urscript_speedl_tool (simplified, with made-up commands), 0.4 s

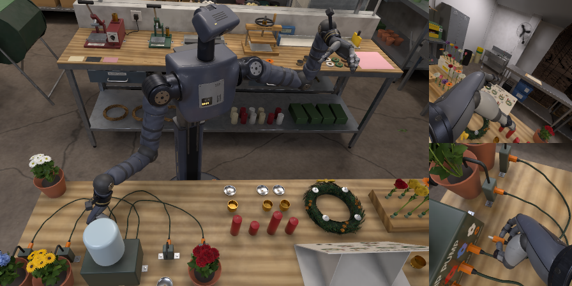R -361 1069 528, 46 78 -42, -87 48 -6, 4, tips 18 33 107, 18 58 109, 7 46 62, -10 44 55, -22 43 51. L 496 509 960, -46 40 -79, -80 20 56, 96, tips 15 12 123, 21 -106 124, 4 -106 125, -13 -107 122, -28 -104 102. Base. Camera 1114, 5 71 71, 100 -7 0

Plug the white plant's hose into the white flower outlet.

right: speedl(in_tool([0.041, 0.006, 0.020, -0.07, 0.19, -0.05]), a=5)
right: rq_move(255)
right: set_thumb([0.000, 0.000, 0.000])
right: set_index([0.000, 0.000, 0.000])
right: set_middle([0.000, 0.000, 0.000])
right: set_ring([0.000, 0.000, 0.000])
right: set_little([0.000, 0.000, 0.000])
left: speedl(in_tool([0.000, 0.000, 0.000, 0.00, 0.00, 0.00]), a=5)
left: rq_move(0)
left: set_thumb([0.000, 0.000, 0.000])
left: set_index([0.000, 0.000, 0.000])
left: set_middle([0.000, 0.000, 0.000])
left: set_ring([0.000, 0.000, 0.000])
left: set_little([0.000, 0.000, 0.000])
set_base([0.000, 0.000, 0.000])
